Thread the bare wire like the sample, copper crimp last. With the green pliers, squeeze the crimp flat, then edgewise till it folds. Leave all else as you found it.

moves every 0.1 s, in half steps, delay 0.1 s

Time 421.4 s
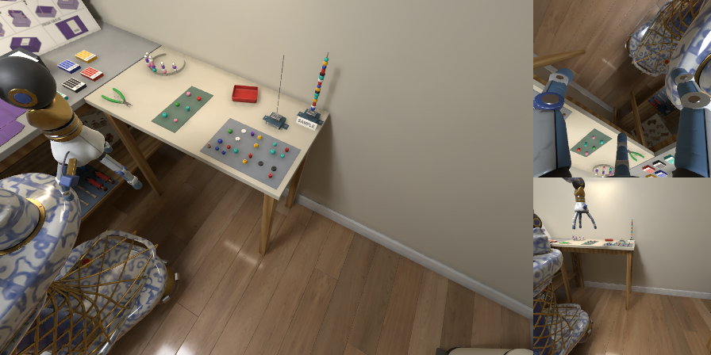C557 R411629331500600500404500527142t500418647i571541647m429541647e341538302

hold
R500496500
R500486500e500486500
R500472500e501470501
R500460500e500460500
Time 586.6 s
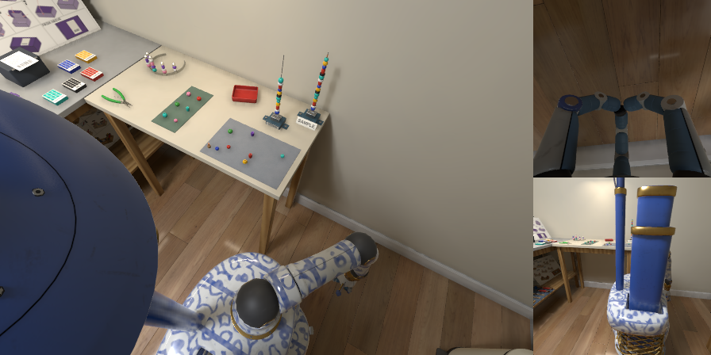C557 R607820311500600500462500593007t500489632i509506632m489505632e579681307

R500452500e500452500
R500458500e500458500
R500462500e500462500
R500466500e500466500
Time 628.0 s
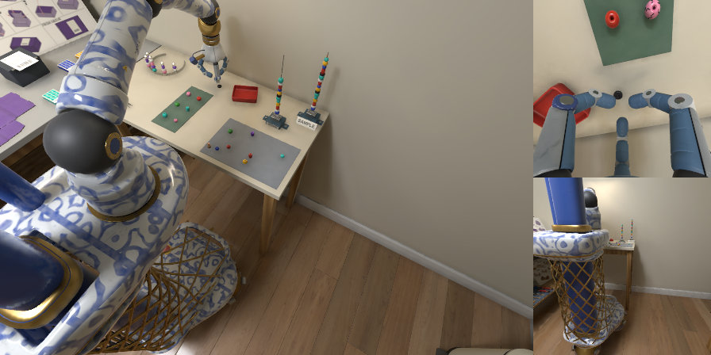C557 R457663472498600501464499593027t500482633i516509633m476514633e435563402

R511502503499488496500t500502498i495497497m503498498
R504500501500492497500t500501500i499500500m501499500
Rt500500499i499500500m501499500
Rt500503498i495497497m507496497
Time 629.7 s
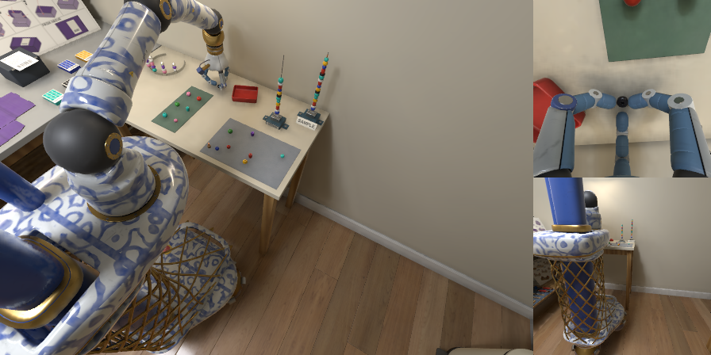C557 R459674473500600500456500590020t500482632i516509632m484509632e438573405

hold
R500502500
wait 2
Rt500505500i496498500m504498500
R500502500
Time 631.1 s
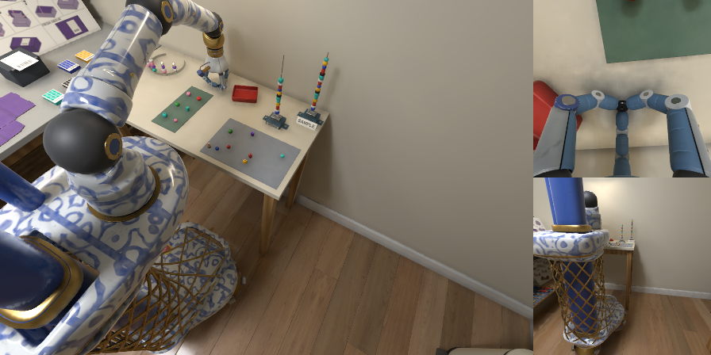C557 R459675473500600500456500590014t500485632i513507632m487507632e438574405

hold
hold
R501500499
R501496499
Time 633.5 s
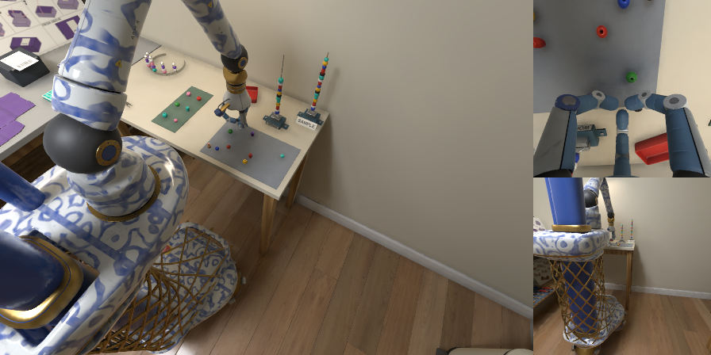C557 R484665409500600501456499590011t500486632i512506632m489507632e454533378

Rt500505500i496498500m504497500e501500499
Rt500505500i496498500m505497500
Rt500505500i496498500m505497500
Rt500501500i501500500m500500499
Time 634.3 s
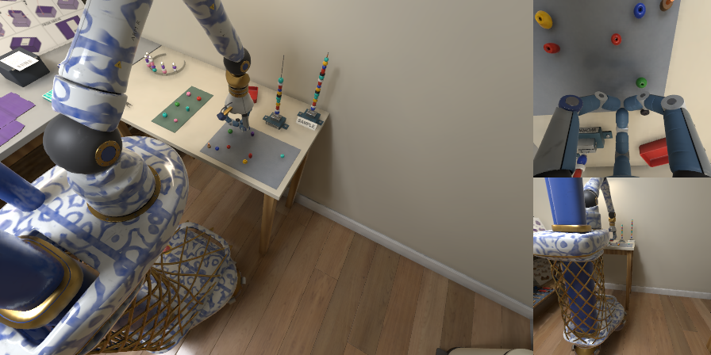C557 R484665412500600500452500588016t500483633i513508632m487508632e453535381

R487506566500486500500
R490504549500490500500
R494502528500494500500
hold
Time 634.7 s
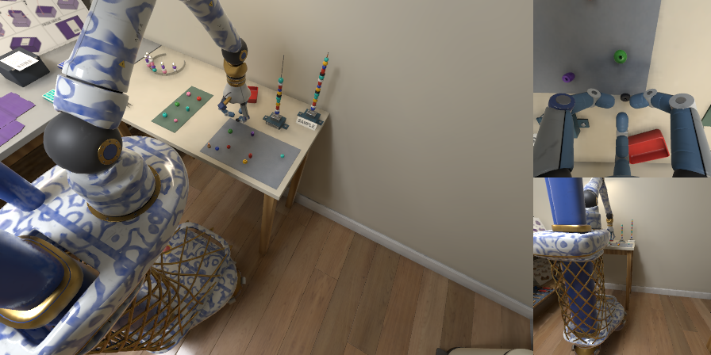C557 R481667425500600500445500583024t500480633i517510633m483510633e451540386

hold
hold
hold
R500510497
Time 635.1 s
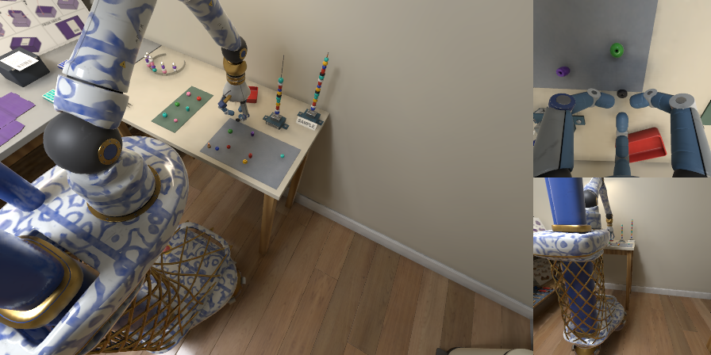C557 R481667425500600500444500583024t500480633i517510633m483510633e451540386

R499520496
R499524499
R500522500
R501520499
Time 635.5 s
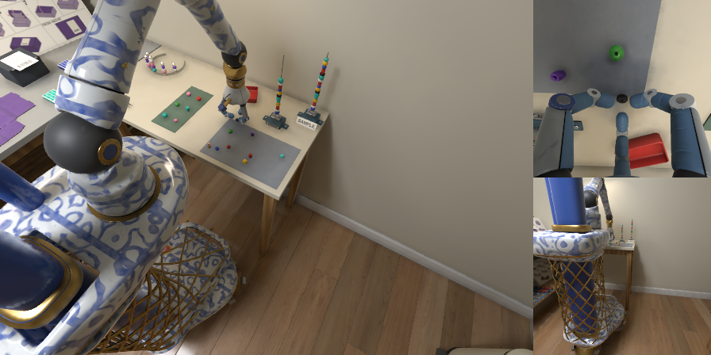C557 R481671425500600500444500583024t500480633i517510633m483510633e452543387

R501516499
R496508493
R492502486
R490498484
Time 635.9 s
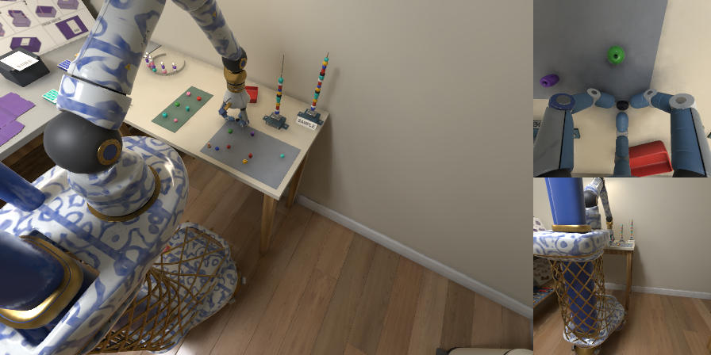C557 R480674424500600500444500583024t500480633i517510633m483510633e453543388

R492498486
R490500484
R490502482
R492502483
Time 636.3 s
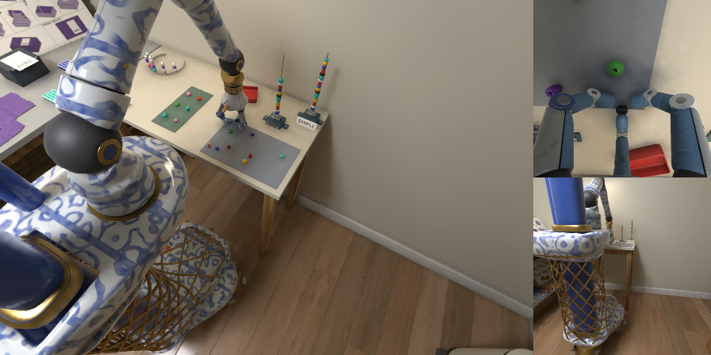C557 R479674420500600500444500583025t500480633i517510633m482510633e453542386

R493500487
hold
R501498501
R501500504
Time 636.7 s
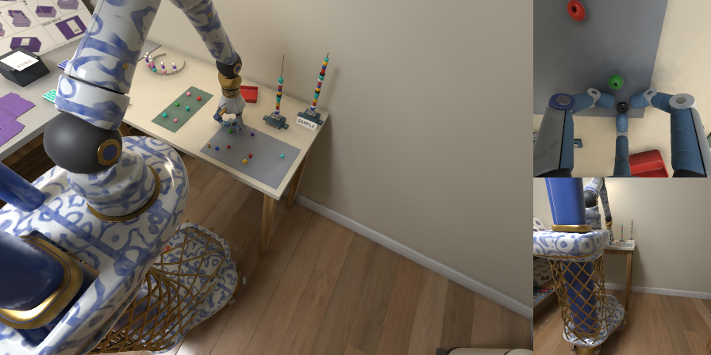C557 R478674418500600500444500583024t500480633i517510633m483510633e453541386

R501500504
hold
hold
hold
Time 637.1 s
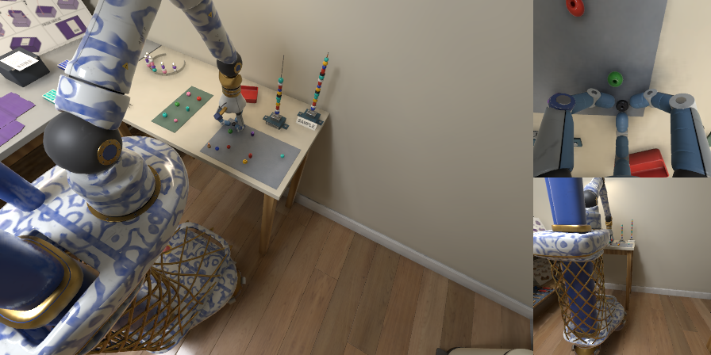C557 R478674419500600500444500583024t500480633i517510633m483510633e453541386

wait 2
R500500500t500502499i498499499m502499499
R501502501t500504498i495497497m505497497
Rt500502499i499499499m502499499
R500502500t500503499i496498498m504498498
Rt500499502i501501502m498501502
hold
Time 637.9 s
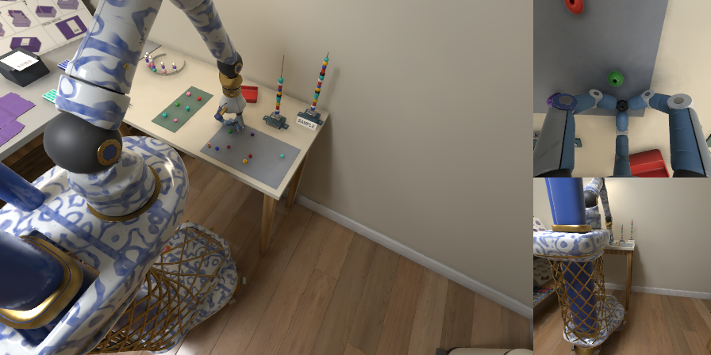C557 R478674419500600500444500583016t500483631i514508631m487508631e453542386

Ri502501502
hold
Rt500498501
Ri502500501m498501501
Rt500502501i499499501m502499501
R500502500t500505500i496498500m504498500
R500504500
Rt500505500i496497500m505497500
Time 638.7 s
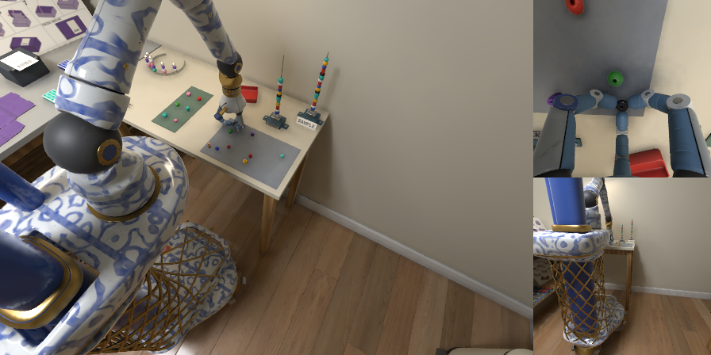C557 R478674419500600500444500583015t500485633i514508633m487508633e453541386

Rt500501499i498499499m502499499
Rt500502498i496498497m504498497
hold
R500502500
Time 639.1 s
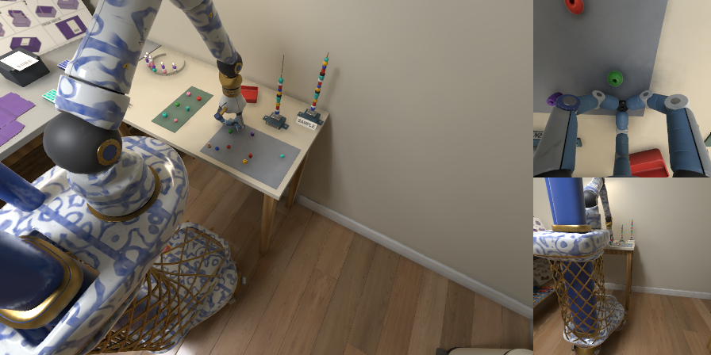C557 R478674419500600500444500583013t500486632i513508632m487507632e453541386

R500498500
R500496500
R500496500
hold
hold
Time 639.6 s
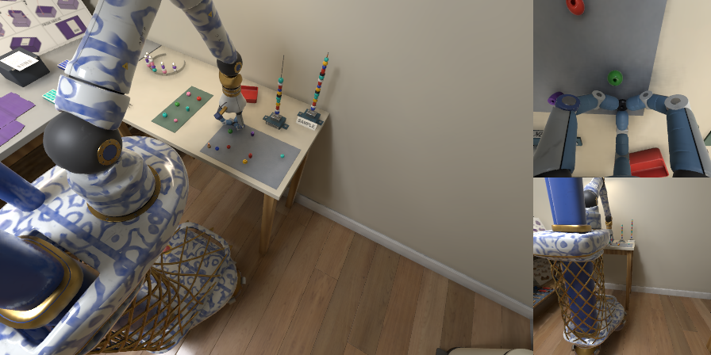C557 R478674419500600500444500583012t500486632i512508632m488507632e453541386

R500498500t500504498i495496497m505497497
Rt500507496i491494494m509495494
R499498499m509494494
R500498500t500507495
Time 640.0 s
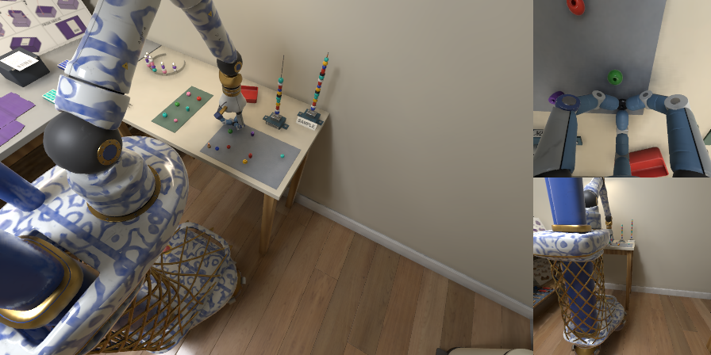C557 R478673419500600500444500583012t500486632i512507632m488507632e452541386

R500496500
R500494500
R500492500
R500492500
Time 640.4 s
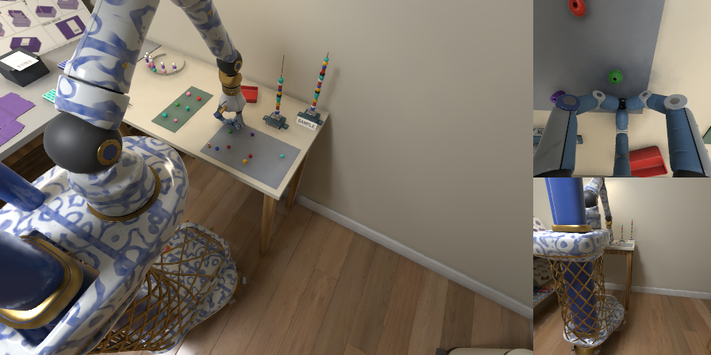C557 R478672419500600500444500583012t500486632i512507632m488507632e452540386

hold
R501498499
hold
hold
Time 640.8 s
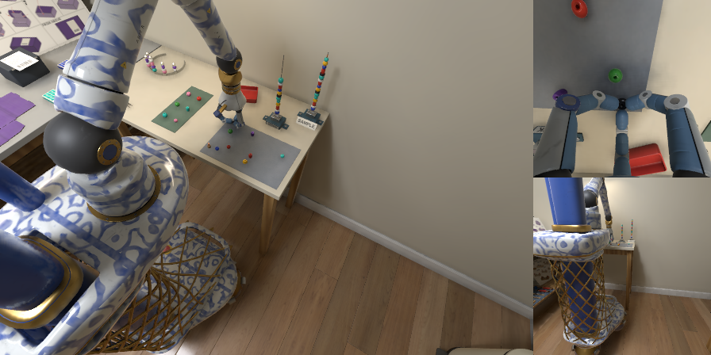C557 R478671419500600500444500583012t500486632i512507632m488507632e452539385

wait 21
R500498500
hold
R500498500
R500494500
R500478500
R500460500
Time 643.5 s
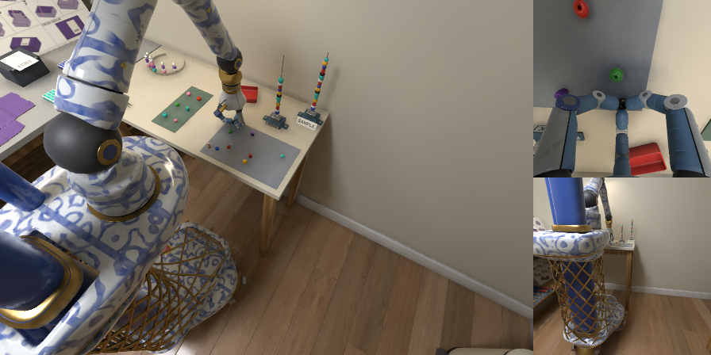C557 R478670419500600500444500583012t500486632i512507632m488507632e451538384

R504448499500498500500
R511444497500496500500e485468476
R518446496500486500500
R521448496500476500500
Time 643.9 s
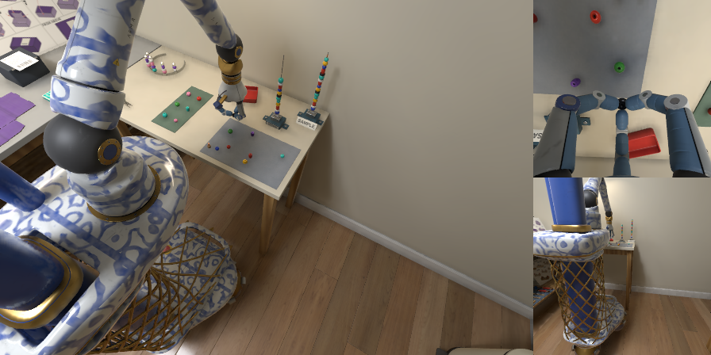C557 R479660419500600500443500582012t500486632i512507632m488507632e449533380

R531440495499470501500
R540430495499466501500
R544424493500464500500
R542424492500464500500
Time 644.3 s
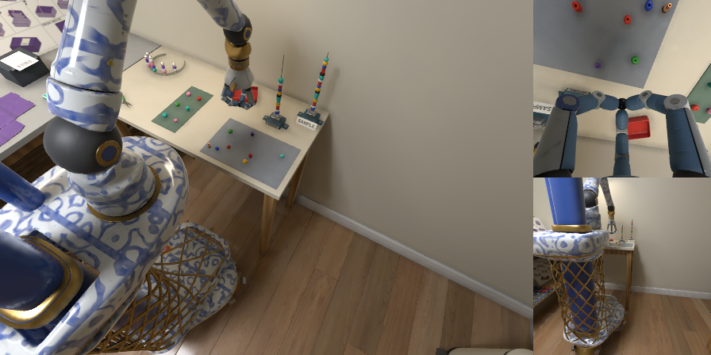C557 R486647418500600500426500568012t500486632i512507632m488507632e451527373

R542424492500466500500
R544424493500466500500
R544426493500464500500
R542426495500464500500
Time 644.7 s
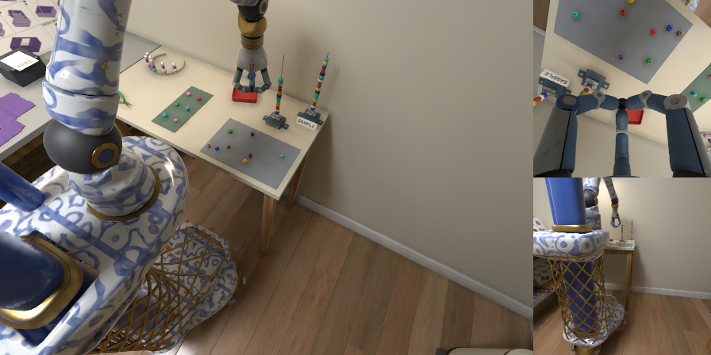C557 R497628417500600501409500542012t500486632i512507632m488507632e453521363

R538434496500464500500
R534442497499466499500
R528452500499466499500
R525460500499466501500
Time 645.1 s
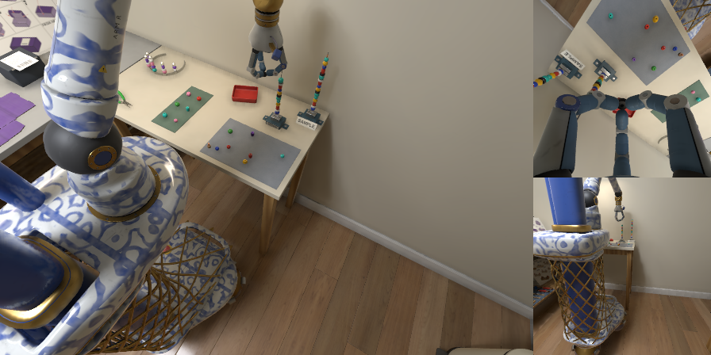C557 R505614416500600500401500517012t500486632i512507632m488507632e455520359

R525462503499470501500
R527462510500476500500
R535458522501478499500
R541456533500478500500
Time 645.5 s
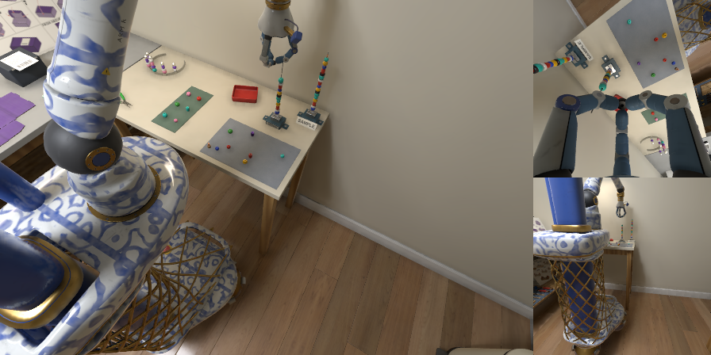C557 R511605418500600500400500495012t500486632i512507632m488507632e459522360

R534472534500482500500
R522490528500486500500
R510498516
hold
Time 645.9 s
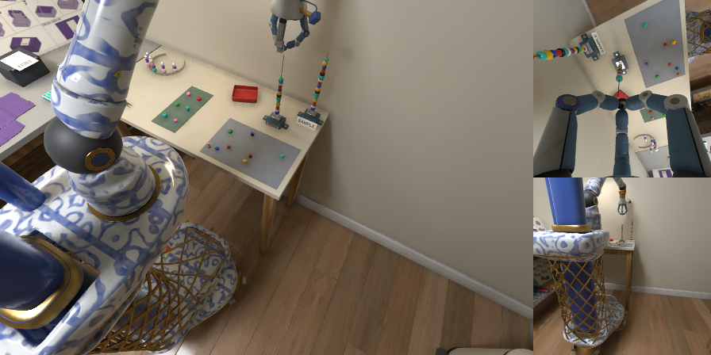C557 R517600424500600500402500483012t500486632i512507632m488507632e463527363

R499500501
hold
hold
hold
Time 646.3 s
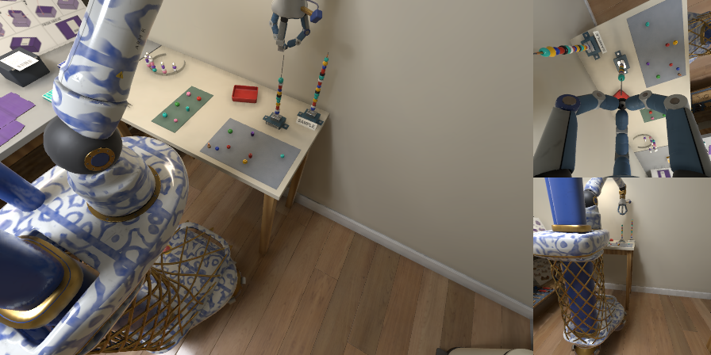C557 R517600425500600500402500482012t500486632i512507632m488507632e464527364

R500510500e494500506
R501522501
R501528501
R500528500
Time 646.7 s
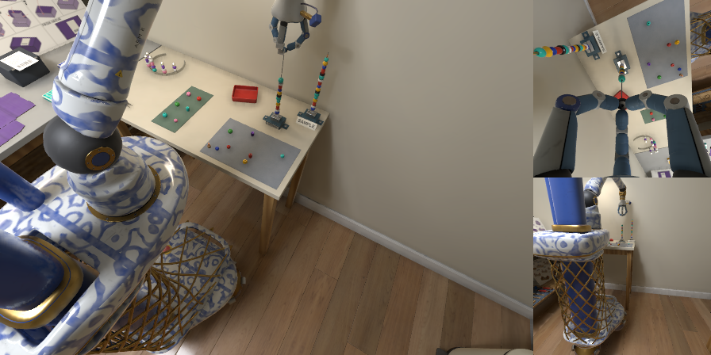C557 R517604425500600500402500482012t500486632i512507632m488507632e464528365

R500526500
R500522500
R500514500
hold
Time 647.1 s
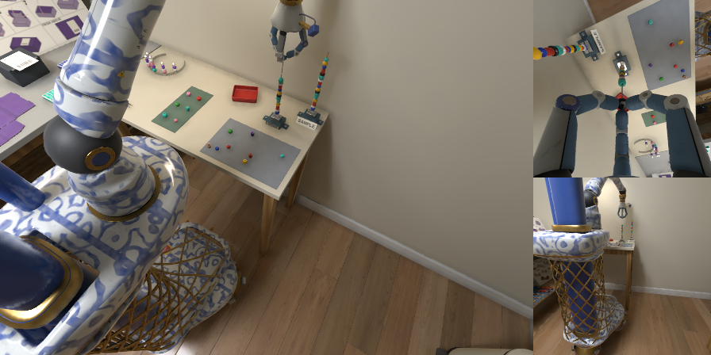C557 R517609425500600500402500482012t500486632i512507632m488507632e464529366

hold
hold
Rt500504498i496497498m505497497
R500498500t500501500i499500500m501500500
Rt500499500i501501500m499500500
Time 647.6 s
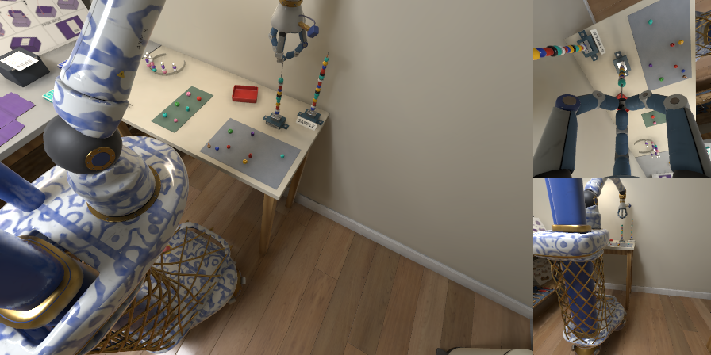C557 R517609425500600500402500482012t500486632i512507632m488507632e464528366

Rt500498500i502501500m498501500
Rt500497500i503501500m497501500
Rt500496500i503501500m497502500
Ri502501500
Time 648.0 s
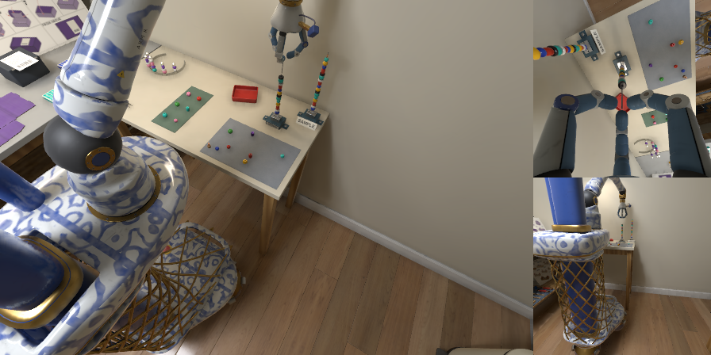C557 R517609425500600500402500482017t500483632i515508632m486508632e464528366

R500492500
R500474500
R497464494500502500500
R490464482500506500500
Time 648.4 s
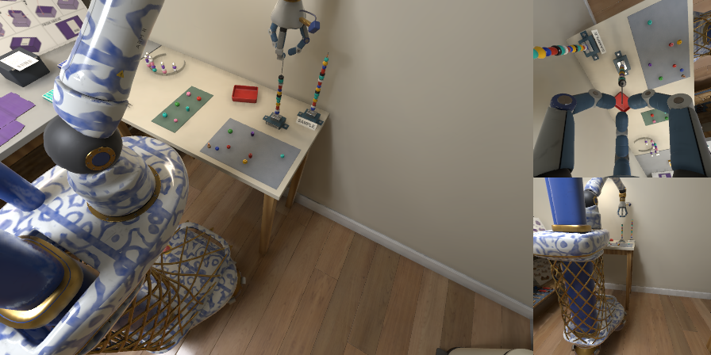C557 R517604425500600500401500483020t500482632i516509632m484509632e463527365

R482480467500510500500
R478514457500510500500
R478542457500512500500
R481548463500518500500
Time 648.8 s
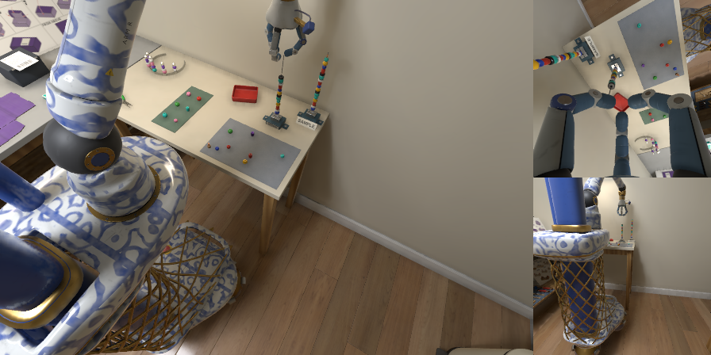C557 R513606416500600500400500491020t500482632i516509632m484509632e459521359

R482548467500526500500
R482552467500532500500
R482562464499534501500
R479572459499534501500
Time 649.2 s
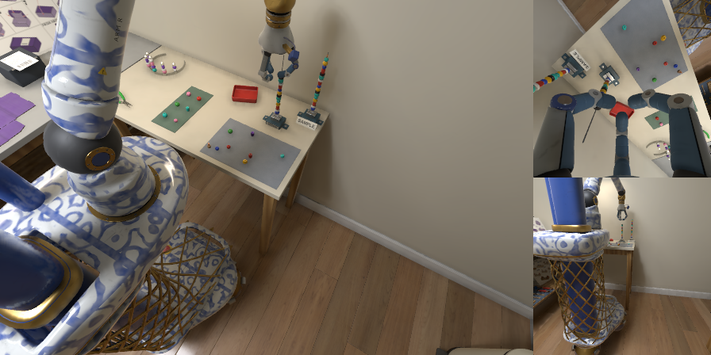C557 R509616410500600501401500510020t500481632i516509632m484509632e457520357

R475578457500534500500
R475582455500534500500
R476586453500534500500
R475586455500534500500
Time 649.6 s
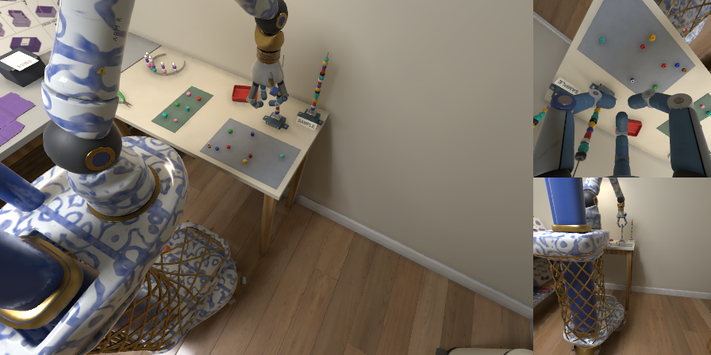C557 R504634400500600500406500535020t500481632i516509632m484509632e457520358

R474586453500536500500
R475586452500534500500e515522524
R475582455500532500500e520526526
R476576459499530499500
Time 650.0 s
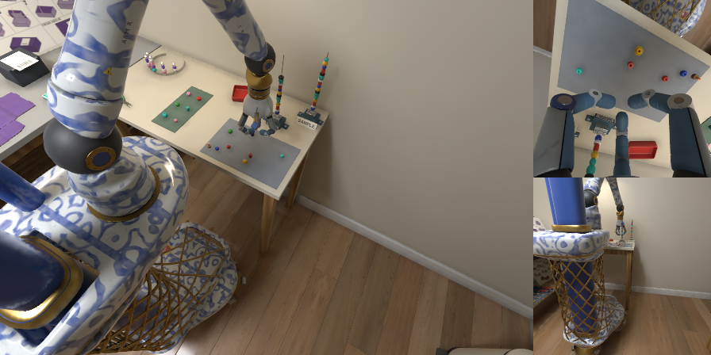C557 R498655389500600500421499561020t500481632i516509632m484509632e462525363

R481566463499526499500
R487550473500520500500
R492530483500512500500
R496512493500506500500
